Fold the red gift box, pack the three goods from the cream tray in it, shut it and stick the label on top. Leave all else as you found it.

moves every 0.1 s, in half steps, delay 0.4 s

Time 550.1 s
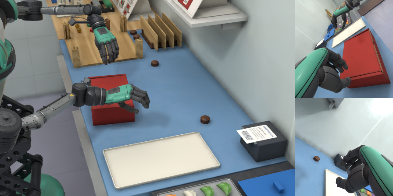C532 R494709569566574509573433512030t515524624i521570625m504569625r488570622l473572609e400674490 L455707657512597479455524586020t515470624i521436625m504436625r487436622l473433609e367678726

R577492425501502496500e511498506
R577494425e515504510
R576494423500502497500e520508514
R576494423
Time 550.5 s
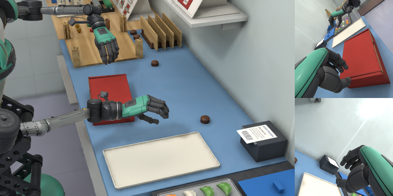C532 R511708552575566507565425507030t515524624i521570625m504570625r488570622l473572609e399674489 L455707657512597479455524586020t515470624i521436625m504436625r487436622l473433609e367678726

R572492430
R557494444
R539496462
R519496482
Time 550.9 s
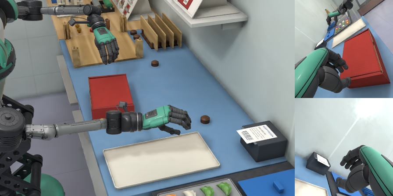C532 R528707535576564507564423506030t515524624i521570625m504570625r488570622l473572609e402674491 L455707657512597479455524586020t515470624i521436625m504436625r487436622l473433609e367678726

hold
Rt501500500
hold
hold
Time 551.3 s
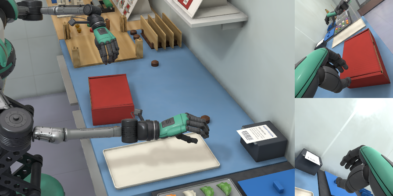C532 R539706524576564507564423506030t514524624i521570625m504570625r488570622l473572609e407678496 L455707657511597479455524586020t515470624i521436625m504436625r487436622l473433609e367678726

hold
B502494508
B507481524
B512468542
B515460553
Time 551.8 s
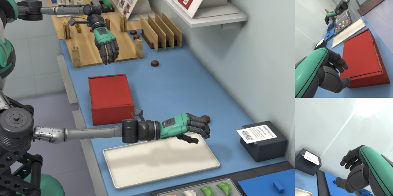C532 R539706524577564507564423506030t515524624i521570625m504570625r488570622l473572609e407678496 L455707657511597479455524586020t515470624i521436625m504436625r487436622l473433609e367678726

R506508492 B516458555
B514463548
B509475533
L496500507 B504490515
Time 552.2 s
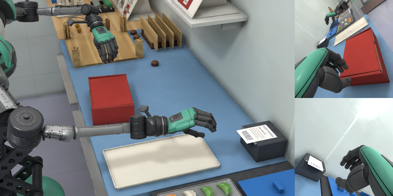C532 R547705532576564511563423510030t515524624i521570625m504570625r488570622l473572609e418678494 L454707658513597479450525583020t515470624i521436625m504436625r487436622l473433609e362678721

hold
hold
hold
hold
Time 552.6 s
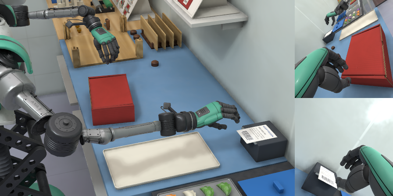C532 R565707545573564522562423518030t515524624i521570625m504570625r488570622l473572609e441678492 L455708657515597482438524575020t515470624i521436625m504436625r487436622l473433609e354678708

hold
hold
hold
hold
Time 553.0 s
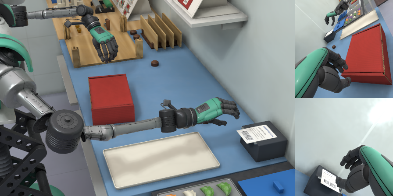C532 R564706548574564522561423519030t515524624i521570625m504570625r488570622l473572609e442678492 L454707659516597481438525575020t515470624i521436625m504436625r487436622l473433609e354678708

hold
R504518496 L500506497
R506538492 L501514496
R507558490 L501518496
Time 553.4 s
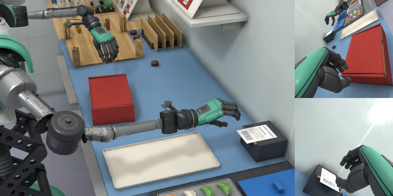C532 R565706547573564523561423519030t515524624i521570625m504570625r488570622l473572609e442678492 L455708659516597482438524575020t515470624i521436625m504436625r487436622l473433609e354678708

R509566489e494554534 L501514499
R507564487 L500508500500502500500
R506548489
R503526494500500500500
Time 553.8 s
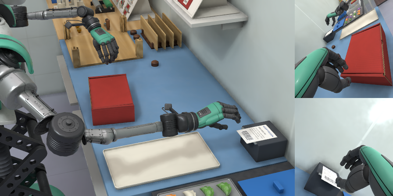C532 R566710546573564523561423519030t515524624i521570625m504570625r488570622l473572609e442681494 L455709658516597482438524575020t515470624i521436625m504436625r487436622l473433609e354679708

hold
hold
hold
hold
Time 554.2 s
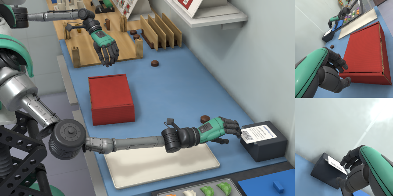C532 R567723544573564523561423519030t515524624i521570625m504570625r488570622l473572609e441690500 L455711658515597481439524575020t515470624i521436625m504436625r487436622l473433609e354680707

R508498503499500504500
R520498506497500508500
R528498509496500513500 L500500500
R534498509496500515500
R537498512496500515500
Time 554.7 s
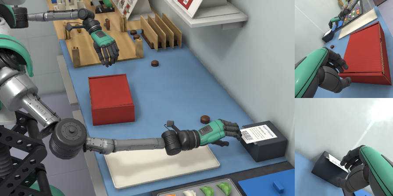C532 R567724543573564523561423519030t515524624i521570625m504570625r488570622l473572609e441690500 L455711658515597481439524575020t515470624i521436625m504436625r487436622l473433609e354679707

R537496512494500514500
R532490510496500510500
R523496506e515504550
R510504502500500503500e504512535
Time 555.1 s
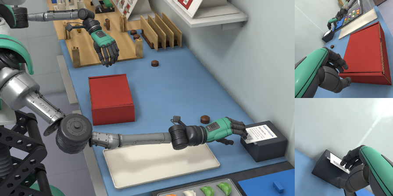C532 R573724545567571521568429521030t515524624i521570625m504570625r488570622l473572609e446688506 L455711658515597481439524575020t515470624i521436625m504436625r487436622l473433609e354679707

Re500508514
hold
Rt500502500i500498500m500498500r500497500l500497500
R500500500t500504500i500496500m500496500r500495500l500495500
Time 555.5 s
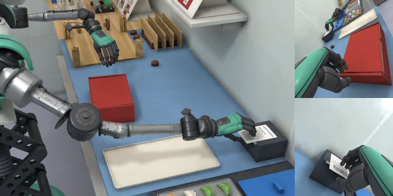C532 R579723547562576519573435523030t515524624i521570625m504570625r488570622l473572609e451686517 L455711658515597481439524575020t515470624i521436625m504436625r487436622l473433609e354679707

Ri500496500m500496500r500495500l500495500
Rt500504500i500496500m500496500r500494500l500495500
Rt500503500i500496500m500496500r500494500l500495500
Rt500503500i500496500m500496500r500494500l500495500
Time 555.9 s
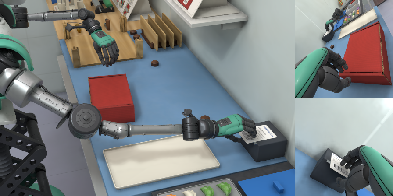C532 R579724547561577519573436523030t515524624i521569625m504569625r488570622l473571609e451687518 L455711658515597481439524575020t515470624i521436625m504436625r487436622l473433609e354679707

Rt499503500i500496500m500496500r500494500l500495500
Rt499503500i500496500m500496500r500494500l500495500
Rt500504500i500495500m500495500r500494500l500494500
Rt500504500i500495500m501500500r500494500l500494500
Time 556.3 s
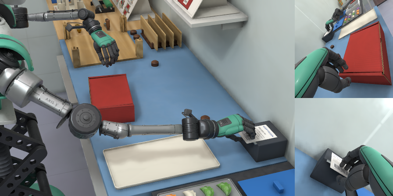C532 R580724547561577519573436523020t516529624i521564625m504564625r488562622l472565609e451687519 L455711658515597481439524575020t515470624i521436625m504436625r487436622l473433609e354679707

Rt500502500i500495500m500501500r500499499l500495500
Rt500499500i500495500r500500499
Rt500504499i500499499m500499500r500498499l501500500
Rt501509497i500497498m500497499r500499500
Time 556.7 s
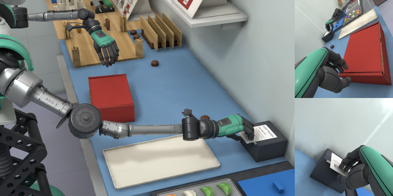C532 R580724547561577519573436523013t515532624i521559625m504560625r488555622l472558609e451687519 L455711658515597481439524575020t515470624i521436625m504436625r487436622l473433609e354679707

Rl500501500
Ri499496499
Rt501507499
hold
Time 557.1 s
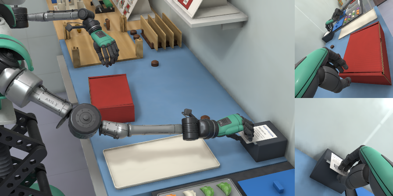C532 R579723547561577519573436523012t515532625i521556626m504561625r488554622l472554609e451687518 L455711658516597481439524575020t515470624i521436625m504436625r487436622l473433609e354679707

hold
Rt501508498r500498499
Rt501509497i500494498m500497499l500499500
Rt501511497
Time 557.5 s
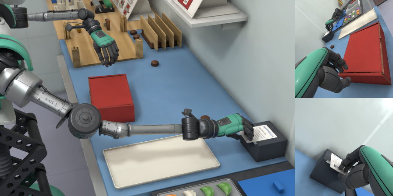C532 R579723547562576519573436523007t515535624i521556625m504559625r487554622l472555609e451687518 L455711658516597481439524575020t515470624i521436625m504436625r487436622l473433609e354679707

Re503492494
R501504501t501512496i500493497m500497499e507484490
Re507482490
Rt501512496i499492497m501496499r501497499e506484494
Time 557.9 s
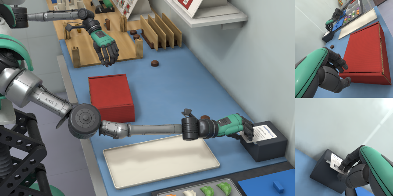C532 R579723547562576519573436523007t515536624i521556625m504559625r487554622l472554609e451687518 L455711658516597481439524575020t515470624i521436625m504436625r487436622l473433609e354679707

Re506488497
hold
Re504492499
hold
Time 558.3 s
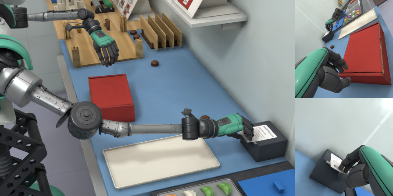C532 R579723547562576519573435522004t515538624i521556625m504558625r487554622l472554609e452685516 L455711658516597481439524575020t515470624i521436625m504436625r487436622l473433609e354679707

hold
Re504494501
hold
hold
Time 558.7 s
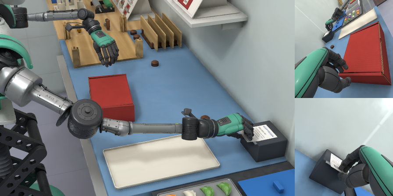C532 R579723547562576519573435522004t515538623i520555625m504558625r488554622l472554609e453683515 L455711658516597481439524575020t515470624i521436625m504436625r487436622l473433609e354679707

Re503494503
hold
hold
Re504494501
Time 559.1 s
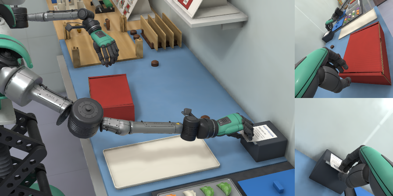C532 R579723547562576519573435522003t515538623i520555625m505558625r488554622l472554609e453682515 L455711658516597481439524575020t515470624i521436625m504436625r487436622l473433609e354680707

hold
hold
R493488498
R480466494e481496449
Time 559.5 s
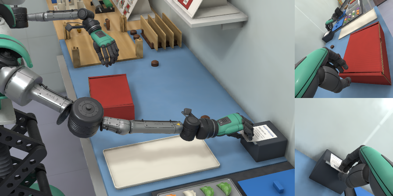C532 R579723547562576519573435523003t515538623i520555625m505558625r488554622l472554609e453681515 L455711658516597481439524575020t515470624i521436625m504436625r487436622l473433609e354679707

R465440490500502503500i500490497m500496499e467500429
R449412485500502503500r500497499l500499500e459494417
R446406485499504501500i500493498r500499500e463482425
R448414489500504503500m500497499e468474436
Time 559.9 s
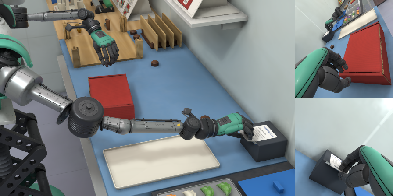C532 R579722547562576519573436523000t514541623i520556625m505557625r488554622l472554609e453680513 L455711658515597481439524575020t515470624i521436625m504436625r487436622l473433609e354680707

R442430503499506504500e468476444
R433442517499506504500t502508498l500499500
R426464536499506504500
R423482550501506504500
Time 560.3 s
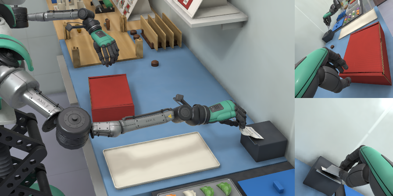C532 R570706544561577517574437521000t515542622i521552625m505555625r488551621l472553609e446679497 L455711658516597481439524575020t515470624i521436625m504436625r487436622l473433609e354679707

R423496558501506504500
R424500560500506503500i499492497m500496498l501499500
R424500560500504503500
R423500561500504503500
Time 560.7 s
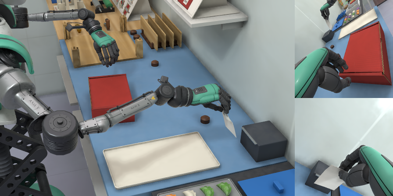C532 R556694548559579514577439518000t515542623i521552625m505555625r488551621l472552609e439675487 L455711658515597481439524575020t515470624i521436625m504436625r487436622l473433609e354680707

R423500561
R424500560499502501500e504514513
R424502560499502501500e508516517
R424500560501502501500
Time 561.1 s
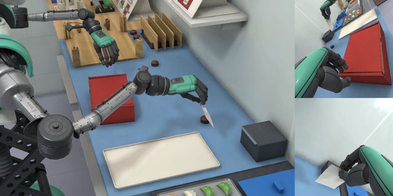C532 R539694560558581512579441515000t515542623i520552625m504554625r488551621l472551609e437677486 L455711658515597481439524575020t515470624i521436625m504436625r487436622l473433609e354680707

R423504558
R423502558
R423502558
R424500560
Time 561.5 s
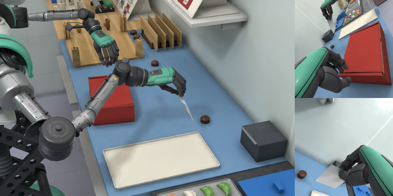C532 R522694573557581510580442514000t515542623i520552625m504554624r488551621l473551609e437681488 L455711658516597481439524575020t515470624i521436625m504436625r487436622l473433609e354679707

R424502560 L500504494
R424502560 L502508490
R423502558499502501500 L503512483
R423502558 L503514477
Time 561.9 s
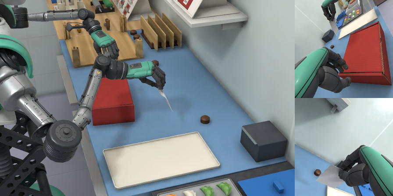C532 R505695586557582510581442514000t515542623i520552625m504554624r488551621l473551609e439688496 L455711658515597481439524575020t515470624i521436625m504436625r487436622l473433609e354680707

R424502560 L503516477
R424500560e503524578 L503516477
R423502558e502520579 L503516477
R426502556 L502514479
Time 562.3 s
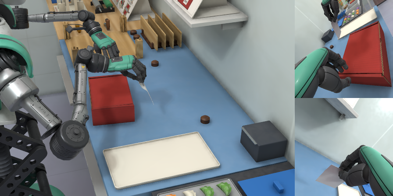C532 R489695599557582509581442513000t515542623i520552625m504554624r488551621l473551609e441698509 L455713656515597481439524575020t515470624i521436625m504436625r487436622l473433609e355680707

R437502547e482526570 L502514482
R454500536e474526553 L502508487
R476502518e480518528 L502504493
R491500506
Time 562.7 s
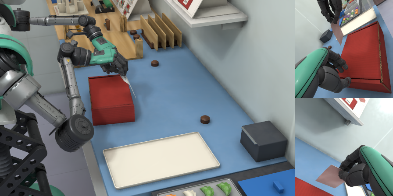C532 R472695612557582509581442513000t515542623i520552625m504554624r488551621l473551609e441703527 L456716651515597481439524575020t515470624i521436625m504436625r487436622l473433609e357683706

hold
hold
hold
L499504499
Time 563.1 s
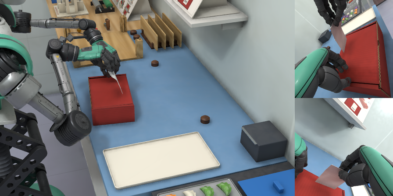C532 R462696620557582509581442513000t515542623i520552625m504554624r488551621l473551609e437708539 L456718648515597481439524575020t515470624i521436625m504436625r487436622l473433609e358684705

L499506499
L500508500
L500508500
L500508500
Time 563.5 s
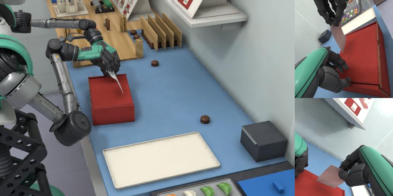C532 R462696620557582509581443513000t515542623i520552625m504554624r488551621l473551609e437708539 L456718648515597481439524575020t515470624i521436625m504436625r487436622l473433609e358684705

L500508500
L500508500
Lt500502501
hold
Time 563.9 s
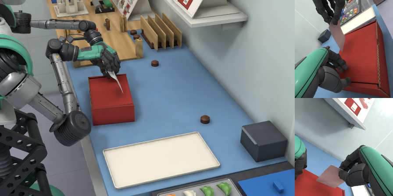C532 R462696620557582509581443513000t515542623i520552625m504554624r488551621l473551609e437708539 L456720648516597481439524575019t515470624i521436625m504436625r487436622l473433609e358685705

Lt500503501
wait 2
R500510500 Lt500504501
R500520500t501508497i500492497m500497499e482516490
R500522500e476520490
R500518500e477518491 Lt500505501
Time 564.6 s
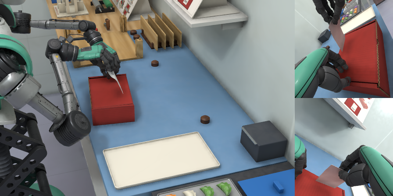C532 R461696619557582509581443513000t515542623i520552625m504554624r488551621l473551609e437708539 L456720648516597482439524575018t515469624i521436625m504436625r487436622l473433609e358685705

R497518500e479516493
R493520498e477518491
R487520498e470522493
R482520498e460524494 Lt501505501
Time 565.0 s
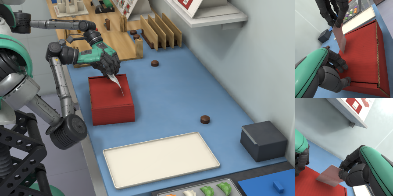C532 R461699619557582509581443513000t515541623i521552625m504554625r488551621l473551609e434711537 L456720648516597482439524575019t515469624i521436625m504436625r487436622l473433609e358684705

R480522497e456526492
R480524497e455524491 Lt501506501
R480530497t501509497e454522487
R480536497e463516483
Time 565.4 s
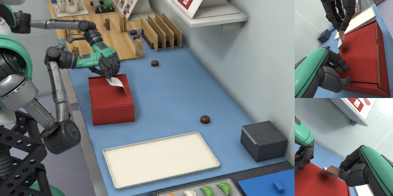C532 R459704619557582509581443513000t515541623i521552625m504554625r488551621l473551609e429715536 L456720648516597482439524575019t515470624i521436625m504436625r487436622l473433609e358685705

R480538497e479508481
R484536498
R490532498
R493528498
